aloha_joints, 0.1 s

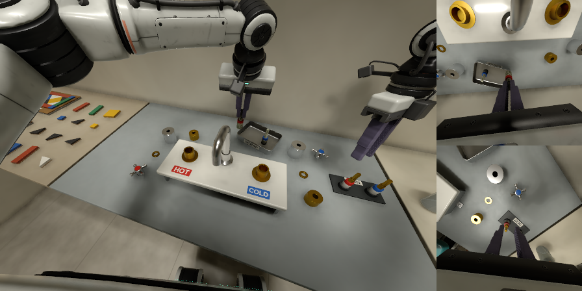R joints 116 57 -110 89 -75 102 7, 446 -372 134, -16 -7 -98, 41 -91 0, 30. L joints 111 4 -99 73 93 -79 62, 571 -36 163, 36 -4 -93, 12 99 1, 7. Torso joints 272. Base. Camera 150 7 441, 69 6 -73, 9 -100 0
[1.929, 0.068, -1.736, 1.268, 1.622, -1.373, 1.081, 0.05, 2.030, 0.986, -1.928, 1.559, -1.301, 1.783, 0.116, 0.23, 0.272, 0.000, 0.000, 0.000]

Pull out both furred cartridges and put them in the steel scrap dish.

[1.867, -0.095, -1.745, 1.005, 1.603, -1.355, 1.010, 0.00, 2.084, 1.100, -1.993, 1.554, -1.286, 1.827, 0.271, 0.23, 0.273, 0.000, 0.000, 0.000]
